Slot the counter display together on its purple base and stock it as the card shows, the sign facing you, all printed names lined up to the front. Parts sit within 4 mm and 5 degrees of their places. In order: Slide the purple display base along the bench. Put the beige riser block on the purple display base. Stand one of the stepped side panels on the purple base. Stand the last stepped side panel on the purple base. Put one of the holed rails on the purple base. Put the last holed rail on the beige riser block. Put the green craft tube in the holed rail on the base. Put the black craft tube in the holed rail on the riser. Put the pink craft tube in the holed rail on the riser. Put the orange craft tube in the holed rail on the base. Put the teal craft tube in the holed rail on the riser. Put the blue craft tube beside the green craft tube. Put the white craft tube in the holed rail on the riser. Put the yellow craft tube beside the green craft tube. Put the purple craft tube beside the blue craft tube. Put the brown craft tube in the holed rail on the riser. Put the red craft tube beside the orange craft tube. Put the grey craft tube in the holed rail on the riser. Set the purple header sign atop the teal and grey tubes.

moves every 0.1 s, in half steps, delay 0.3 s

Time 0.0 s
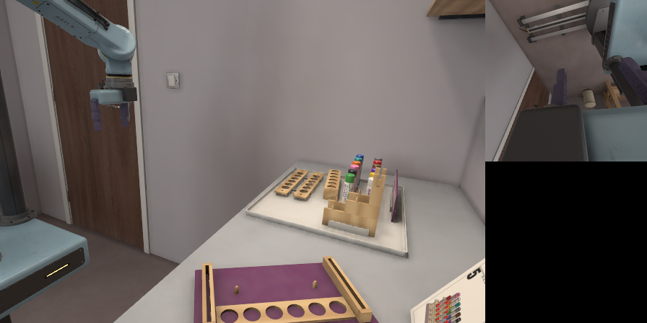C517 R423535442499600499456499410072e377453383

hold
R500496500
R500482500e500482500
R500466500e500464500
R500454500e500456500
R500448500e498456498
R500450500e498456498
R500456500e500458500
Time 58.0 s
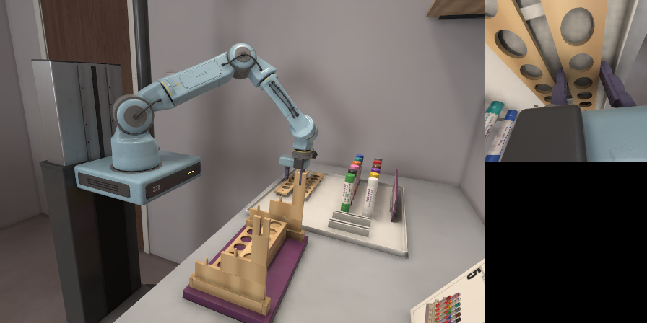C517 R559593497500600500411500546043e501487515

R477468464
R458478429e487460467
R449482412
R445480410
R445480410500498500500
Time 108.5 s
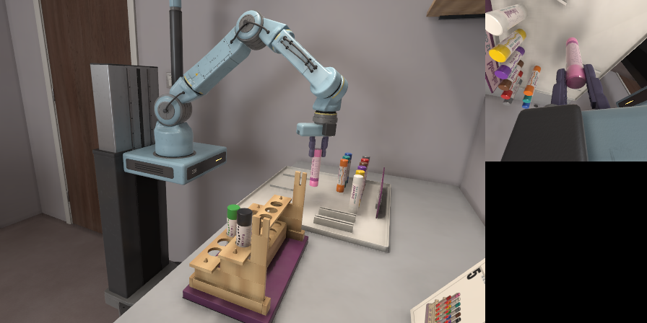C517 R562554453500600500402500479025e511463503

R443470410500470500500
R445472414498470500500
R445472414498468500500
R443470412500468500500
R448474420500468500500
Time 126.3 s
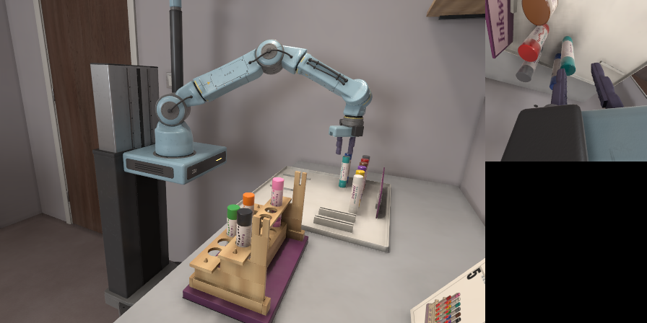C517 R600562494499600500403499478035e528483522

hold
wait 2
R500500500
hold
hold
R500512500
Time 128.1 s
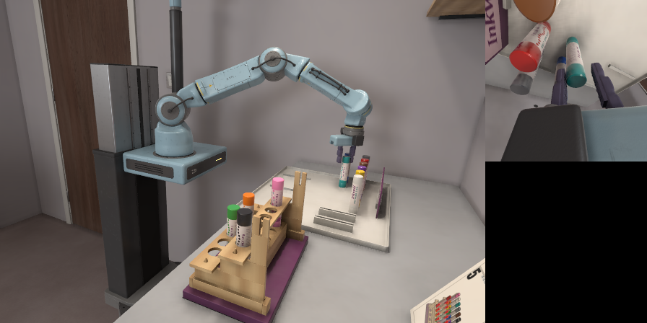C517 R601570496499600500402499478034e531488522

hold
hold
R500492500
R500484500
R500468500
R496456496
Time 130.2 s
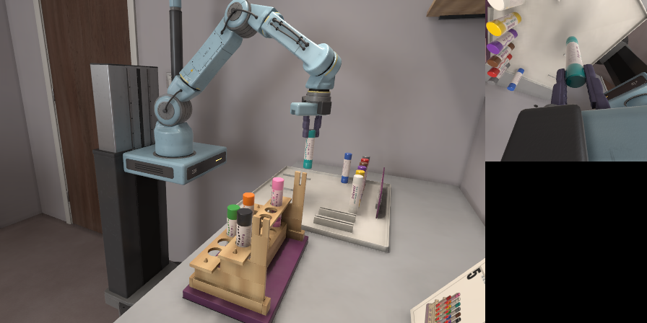C517 R555539453500600500407500464025e502454504

R425460432500492500500
R426462429500492500500
R426462427500494500500
R430470423500492502500
R437484415500490500500
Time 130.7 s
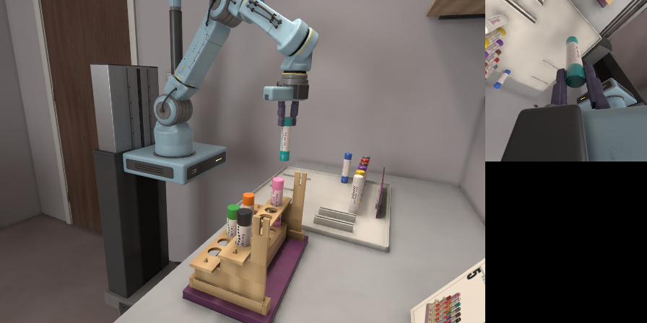C517 R533528433500600500409500458025e490448496

R455506407500492500500
R472528402498494500500
R495548402498494500500
R507558407500494500500
R513560413500494500500
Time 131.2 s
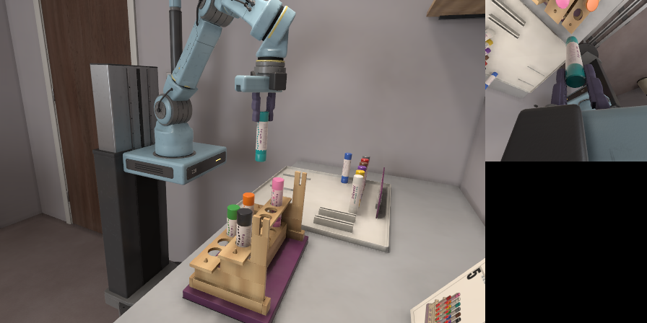C517 R517524410500600500413500451025e484450483

R514560419498494498500
R511546439498496498500
R507528463
R505512484
R504504496500498500500
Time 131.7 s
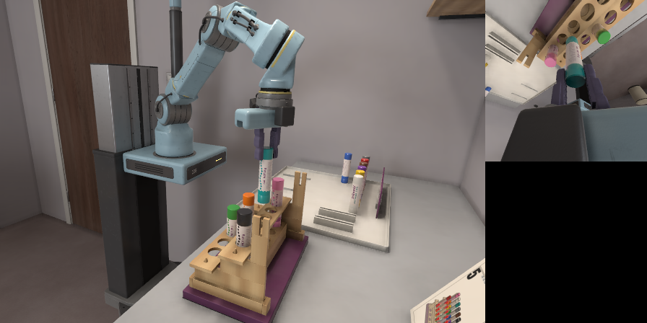C517 R519540386500600500416500446025e489469461

R502500500
R500500500500500500500
R500500500
hold
hold
R496506504490500495500
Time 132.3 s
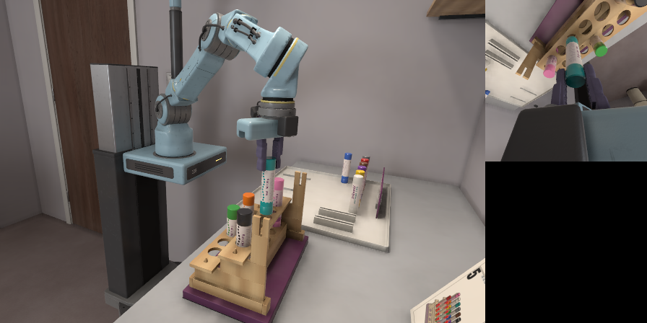C517 R520542382500600500417500445025e489474457

R494510506479500492500
R495510508484500495500
R498512504492500499500e507488515
R496510506e507492512
R495506512
R498508502506500502500
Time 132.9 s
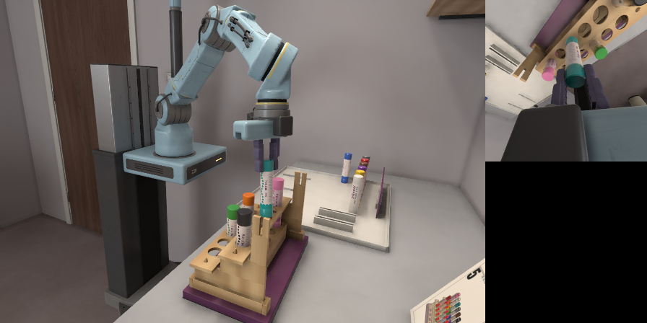C517 R519544384504599490417498445025e489468461

R503512490512500503500
R505526484514500505500
R505536486515500507500
R505542492510500503500
R502544496
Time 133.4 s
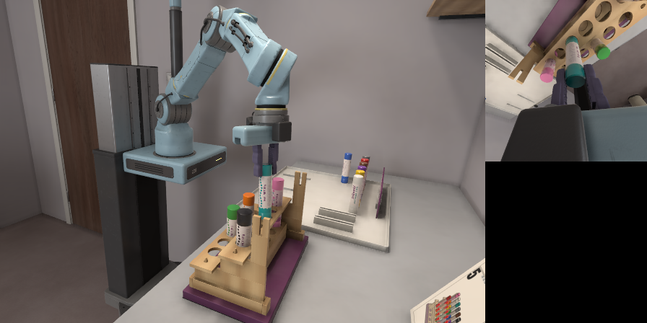C517 R519547384503600493417499445025e490470460

R500532500
R500520500
R500512500
R500508500
hold
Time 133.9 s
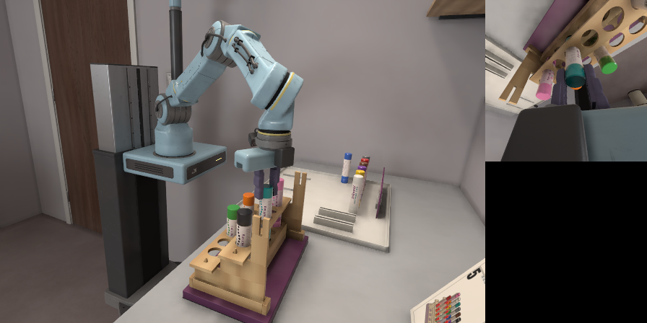C517 R519557382501600500417501445025e492479454

hold
R500502500500500500514
R500502500500500500508
hold
hold
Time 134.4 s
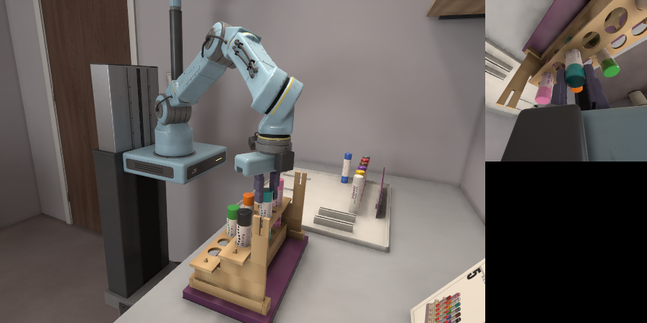C517 R519559382501600500417501445025e492480454

hold
hold
R502496502
R504488502
R502468502
R503452508500500500505
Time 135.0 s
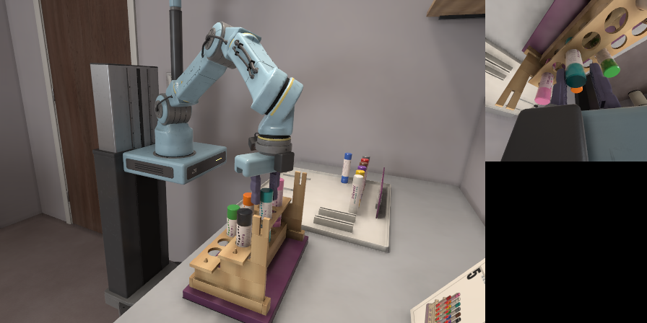C517 R519559382501600500417501445033e492480454

R509456543500502500500
R520472583500506500500
R528480602500506500497
R530484602500506502500
R538488597500506502500
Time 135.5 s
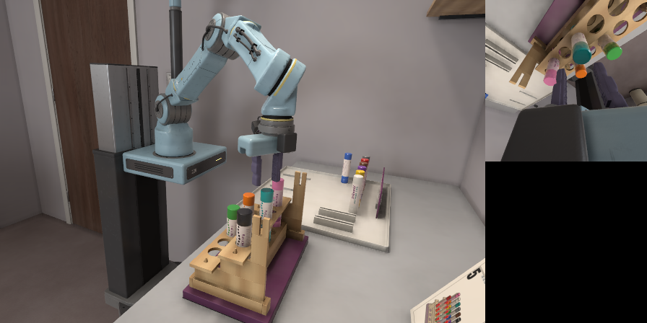C517 R521550389501600500416501446038e492474458

R545494595500506500500
R553500592500508500500
R557506588502508500500
R565512585502508500500
R569514583500508500500e536506553
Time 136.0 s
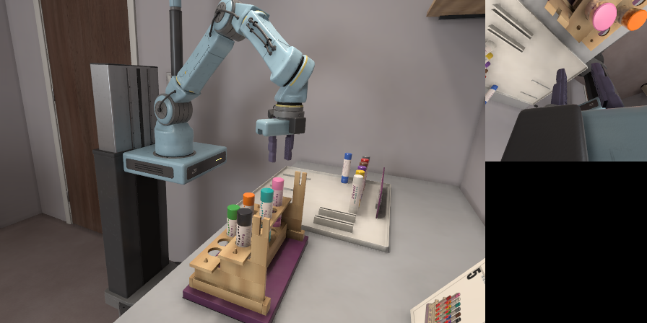C517 R532547416501600500413500451035e495459479

R568514579500508500500e538510551
R568514581500506500500
R566514581500506500500
R566514579502506500500
R568514579502506500500
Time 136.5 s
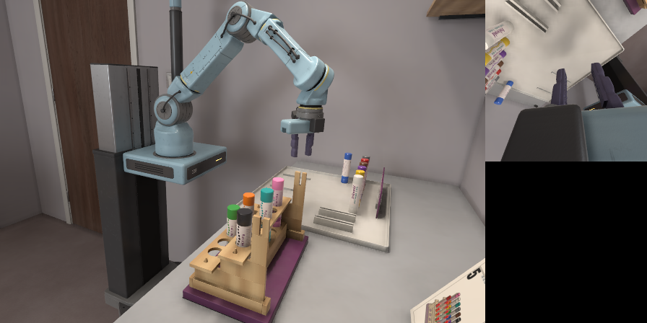C517 R550550439500600500409500458035e504459493

R568514581500508500500
R569514583500508500500
R566514581500506500500
R566516579500506500500
R568514581500506500500
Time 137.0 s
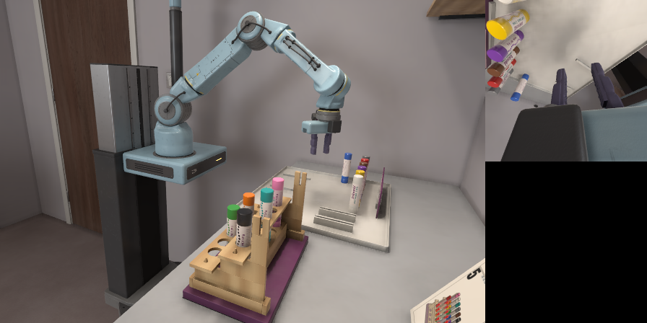C517 R569554462500600500406500465035e512463506

R568514581502508500500
R566514579502508498500
R566516579500506498500
R566514579500506500500
R566514579500506500500
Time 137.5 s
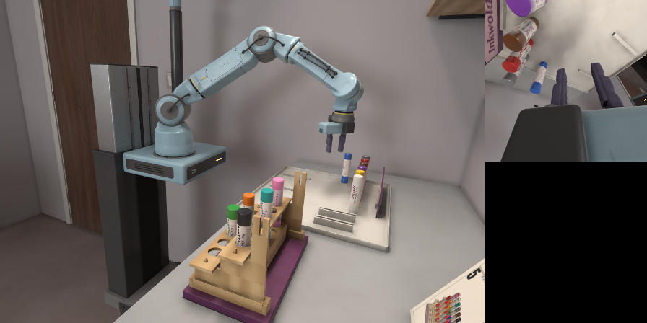C517 R588558484500600500404500471035e521472518

R559512570500506500500
R544510553
R529508536500504498500
R513502517502502498500
hold
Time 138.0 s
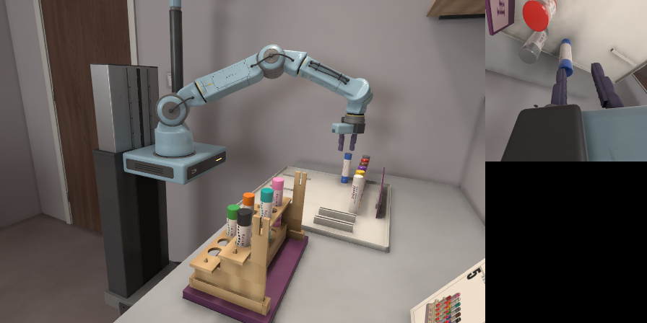C517 R605561505500600500403499477035e530485527

R500500498500500500500
hold
R500500500
hold
hold
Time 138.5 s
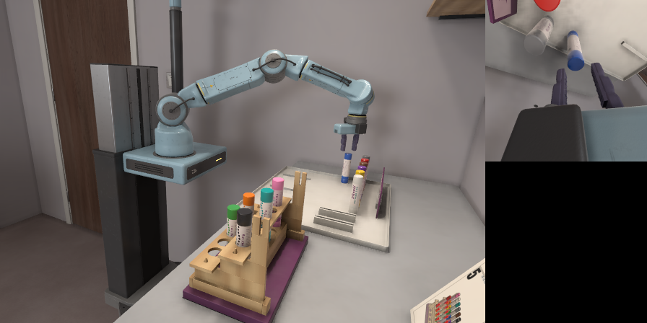C517 R608562508500600500402500478035e532489529

hold
R500500498500506500500
R500500498500512500500
R500500498500522500500
R500500496500532500500
R498502494500536500500
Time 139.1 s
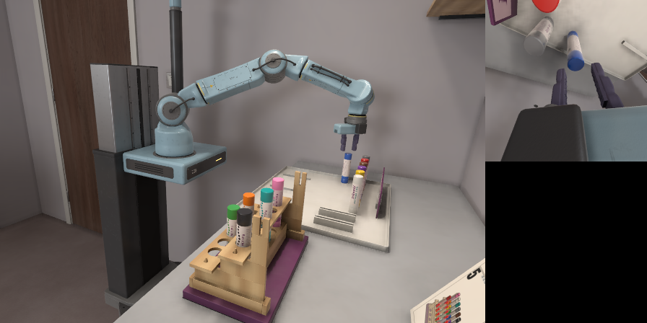C517 R608562508500600500402500481035e532489529

R498502494500538500500
R498502496502538500500
R500502496502538500500
R500502496500538502500
R498502496500536502500e503510512
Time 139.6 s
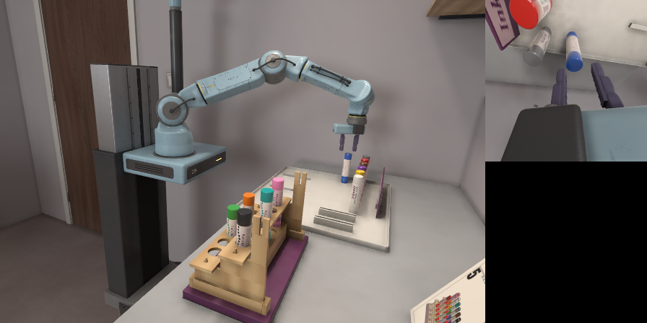C517 R607562506500600500401500513035e532490530

R498502494500536500500
R498500494500538500500
R498500496500538500500
R498502496500538500500
R500502496500538500500
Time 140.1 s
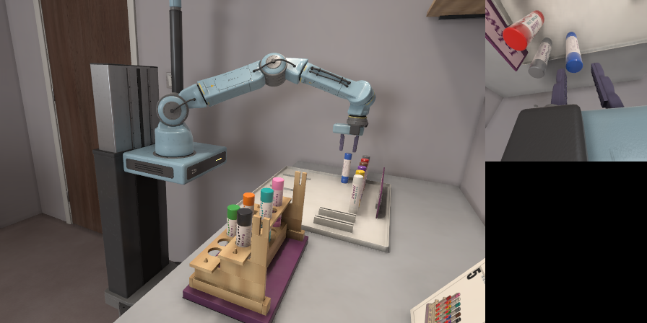C517 R607563505500600500412500548035e533492532

R499502492500538500500
R498502494500534500500
R498502496500530500500
R500514498500518500500
R500526500
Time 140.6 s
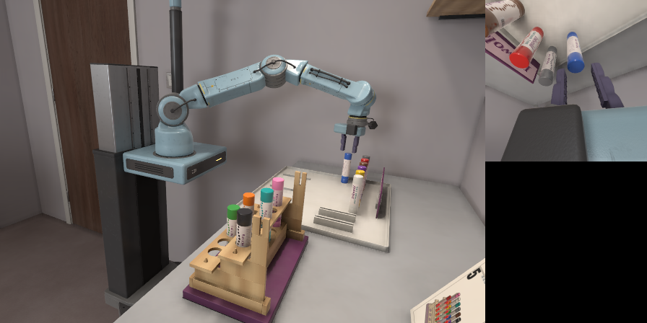C517 R607563504500600500435500576035e533494534

R498528502
R498524502500500500500
R500518502
R500512502
R498506500
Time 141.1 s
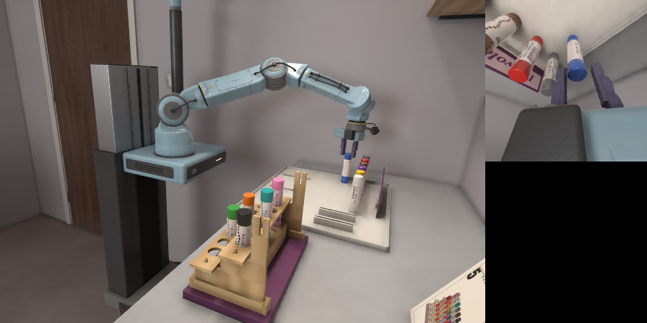C517 R606568504499600500444500583035e534496535

R498502500
hold
R500498500500500500465
hold
R500500500
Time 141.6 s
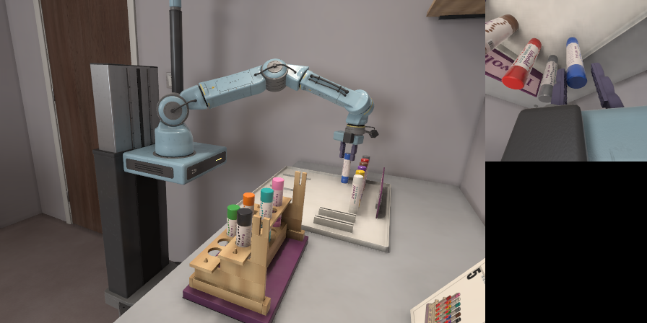C517 R606570504499600500444500583035e534497535

hold
hold
hold
R500494500
R500484500
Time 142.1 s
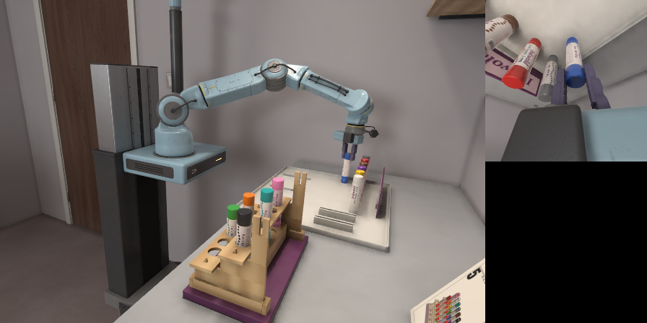C517 R606570504499600500444500583025e534497535

R500468500
R496458494500498500500
R468466468500492500500
R439480438500486500500
R424488426500482500500
R422488424500480500500
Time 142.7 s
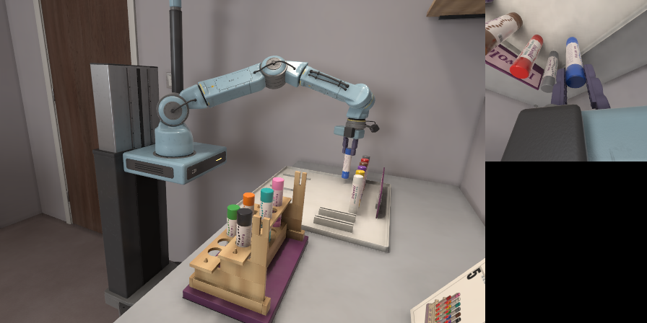C517 R606564503499600500443500582025e533494535

R422490426500482502500e474450472
R422490424500482502500e473456468
R424490424500482500500e473458462
R422488424500482500500
R424488426500482502500
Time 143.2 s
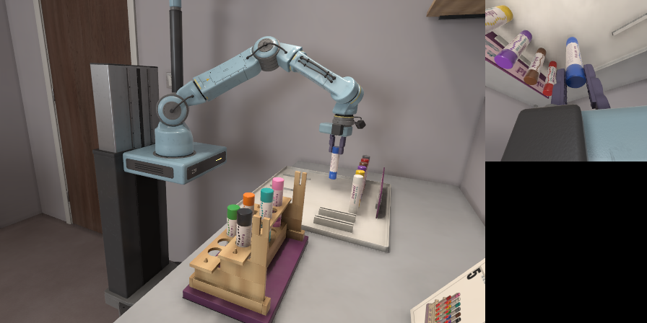C517 R586560485500600500431500572025e525477529

R422488424498480502500
R422488424498480500500
R424488426500482500500
R424490424500482500500
R422490424500482500500
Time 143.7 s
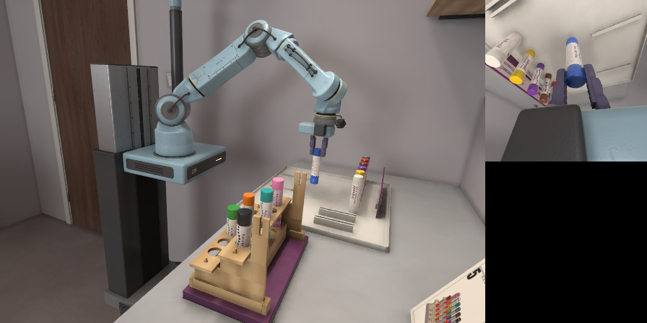C517 R564557464500600500419500558025e517466517

R424488426500482500500
R422488424500482502500
R422490426500482502500
R424490426498482500500
R424488424498482500500
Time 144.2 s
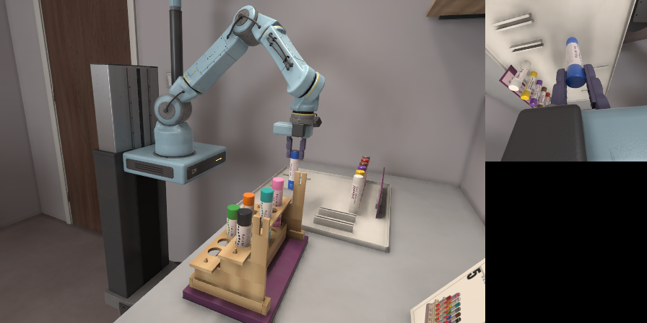C517 R543554443500600500409500542025e508459502

R422488424500480500500
R422488426500482500500
R422488426500482500500
R424490426500482500500
R424490426498482500500
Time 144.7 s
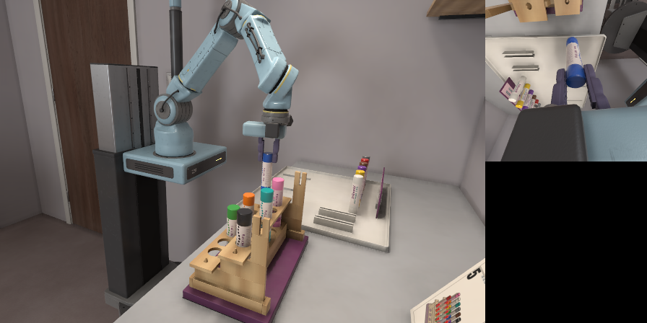C517 R522551422500600500403500525025e497456487

R422488424498482500500
R422488424500480500500
R426490425500478500500
R434492425498476500500
R464500421498476500500
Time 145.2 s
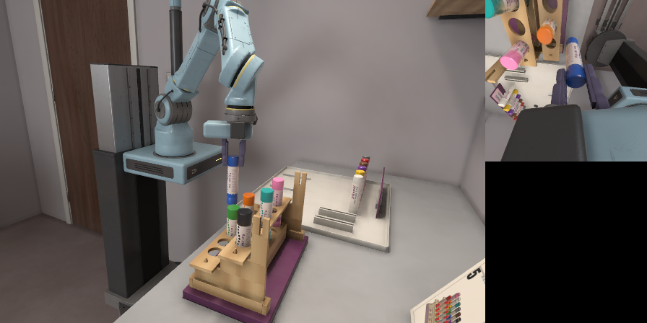C517 R500548402500600500400500508025e486457472

R496508416500478500500
R537518427500480500500
R564522443500482500500
R563518463498486500500
R543512479498492500500
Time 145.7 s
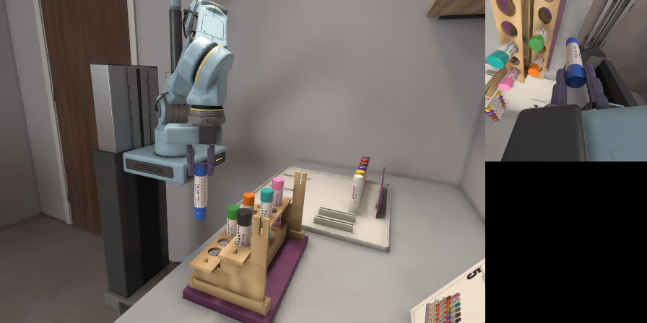C517 R488547380500600500401500485025e478467456

R519504492
hold
R502500502500500498500
hold
hold
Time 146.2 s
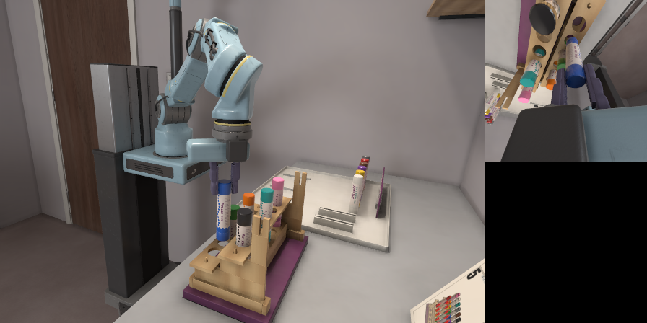C517 R500551370500600500403500475025e482479448

hold
hold
R494502496505498490500
R490506495509496481500
R488510495507496483500
R494512498503498492500
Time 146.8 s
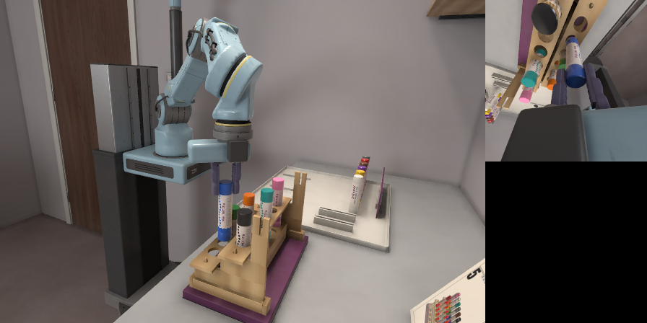C517 R500551371500600500403500475025e482479448

R494510498502500498500
R488506497
R496508498498500506500
R508514503495500512500
R514526505493500517500
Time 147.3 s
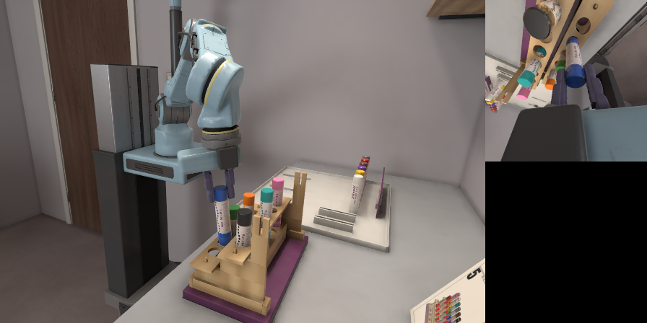C517 R498554370511599505405512473025e476480444

R515536507495500516500
R510544503497500510500
R504546502e518520499
R500532500
R500520500
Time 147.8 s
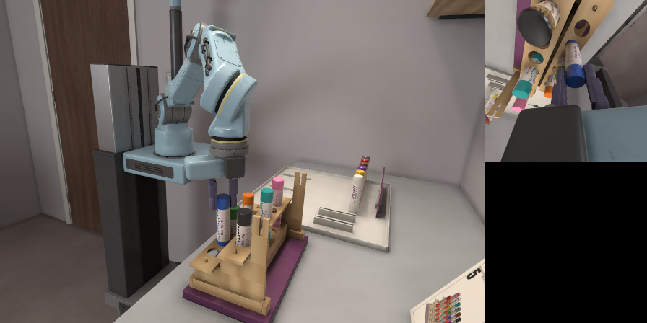C517 R499559370501600501404501472025e482482446

R500510500
R500506500
hold
R500502502
hold
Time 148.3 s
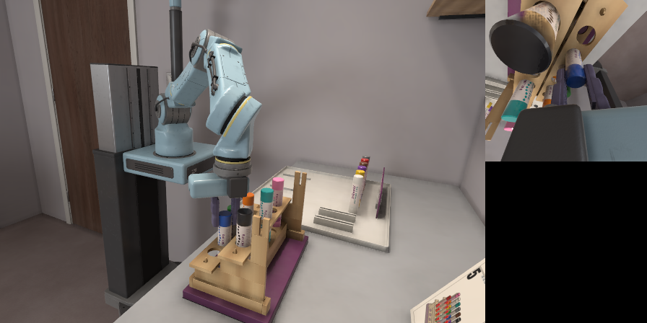C517 R500567371500600501404500472025e484486445

hold
R500502500502500500514
R500502500502500500508
hold
hold
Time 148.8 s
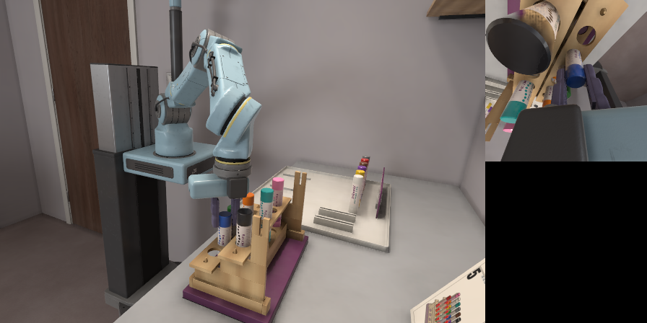C517 R500567371500600500404500472025e484486445

hold
hold
R502496500
R504488502
R504468502
R504450506500498500505
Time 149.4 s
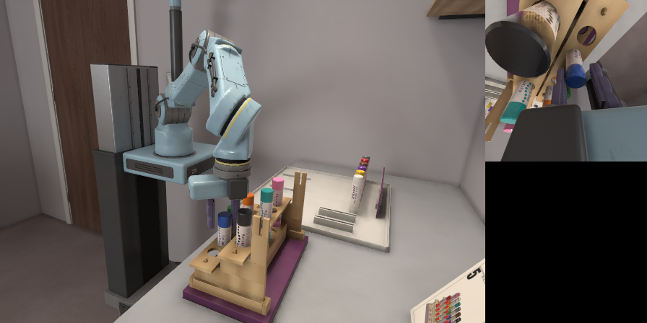C517 R500567371500600501404500472033e484486445

R515442537500490500500
R529442570500482500500
R543448587500478500497
R549460587500476500500
R558476582500474500500
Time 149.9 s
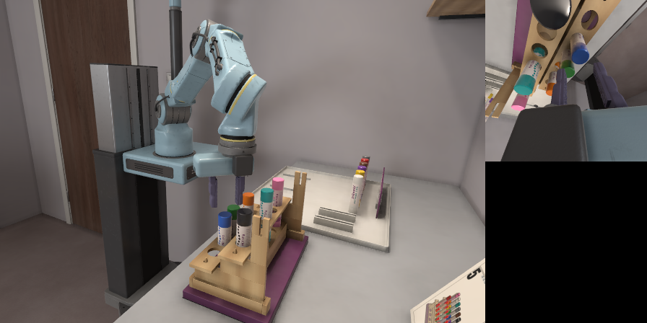C517 R503556376500600501405500467038e484480449

R566486577500472500500
R574500573500472500500
R580510572500474500500
R582514570500474500500
R582514570500476500500
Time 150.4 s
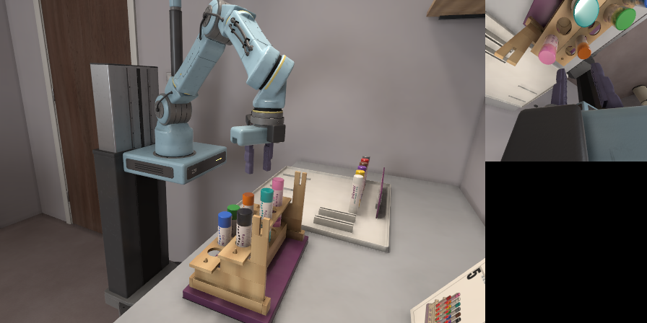C517 R519548399500600500416500445035e489464466

R581514568500476500500
R581514568500476500500
R583516568500474500500
R585516568500472500500
R585516562500474500500
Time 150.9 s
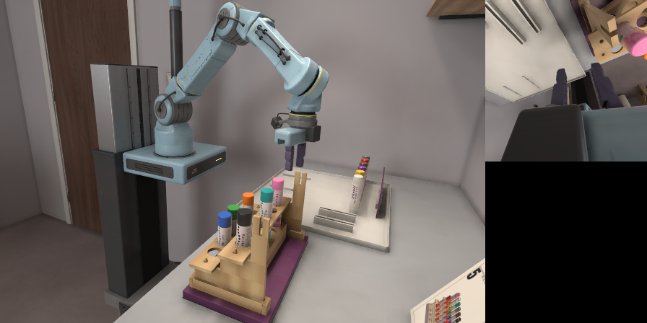C517 R541552418500600500432500427035e497463476

R591518559500474500500
R592520551500476500500
R594520545500478500500
R595520541500478498500
R589520535500480498500
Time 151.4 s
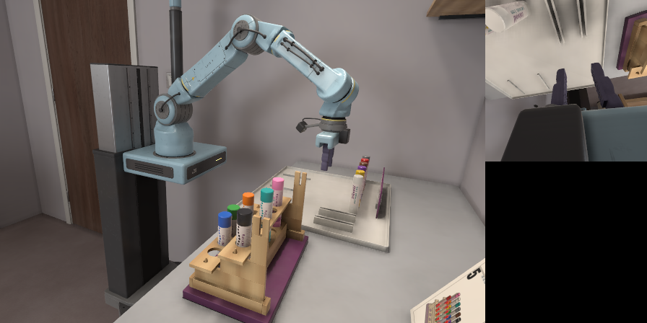C517 R565557436499600500453500412035e508469483

R568516525500484500500
R543510515500490500500
R519504507
R506502504500498498500
hold
